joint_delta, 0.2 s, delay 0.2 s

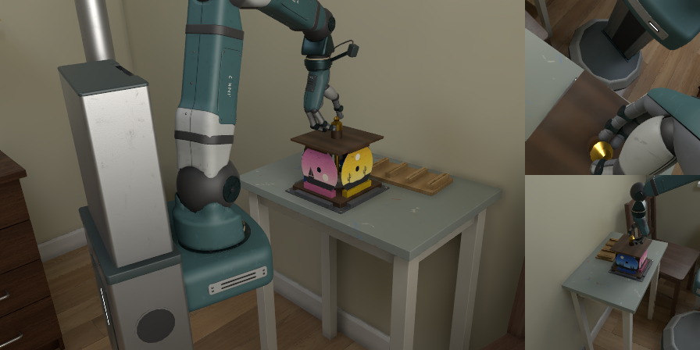R joints -29 8 106 67 -157, 466 192 190, 60 6 -80, -79 -8 -60, 22, tips 15 27 124, 24 63 125, 6 66 126. Torso joints 475. Base. Camera -214 -798 565, 40 83 -39, 89 -46 -6

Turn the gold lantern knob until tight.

R483546441515926484t502514496i499495499m500493497 B500500500
